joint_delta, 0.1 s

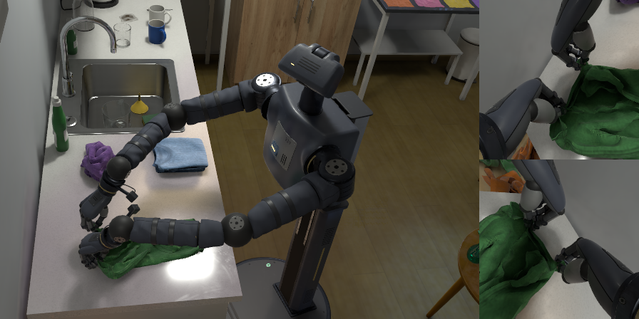R joints 71 16 -72 62 52 -62 30, 703 -66 46, -6 -2 -100, 96 27 -6, 0, tips 11 52 119, 23 57 126, 2 58 127, -13 48 121, -27 50 110. L joints 77 8 -77 37 84 -54 -21, 731 52 46, -4 4 -100, -72 70 6, 0, tips 16 -41 125, 22 -52 126, 4 -46 125, -13 -47 122, -27 -49 109. Torso joints 755. Base. Camera 917 1126 1434, -37 -65 -66, -91 41 11

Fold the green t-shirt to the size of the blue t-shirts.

R491487500463498526482501t509526483i497473487m503485492r500500500l500500500 L494461515419513512445500t505456472i496528485m502511493r500501499l500500500 B500500500
